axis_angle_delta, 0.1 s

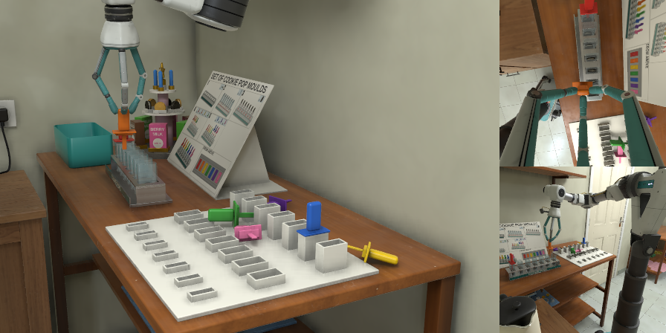R 469 -280 213, 13 4 -99, -13 -99 -6, 16, tips 0 -18 199, 17 11 200, -4 4 196. Base. Camera -843 -681 419, 97 8 -25, 8 -100 0

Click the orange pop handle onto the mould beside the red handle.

position: 6.3 2.1 0.1; rotation: -0.16 0.48 0.86 2.3; gripper: 0.1; thumb: 0.0 1.1 -0.3; index: -1.4 -1.5 -0.7; middle: 0.1 0.0 0.0
base: 0.0 0.0 0.0
